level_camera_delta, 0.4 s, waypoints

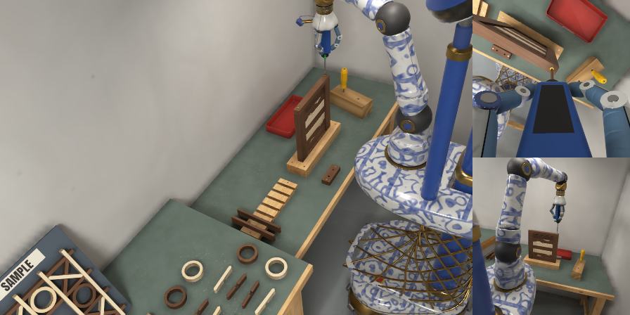R 194 950 1528, 0 100 2, 58 -1 82, 40, tips 0 -28 146, 27 16 146, -21 12 145. Base. Camera 1395, -11 69 72, 99 15 0

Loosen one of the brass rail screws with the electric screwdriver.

R500506500499499500485t500526488i469477481m529483481 B500500500
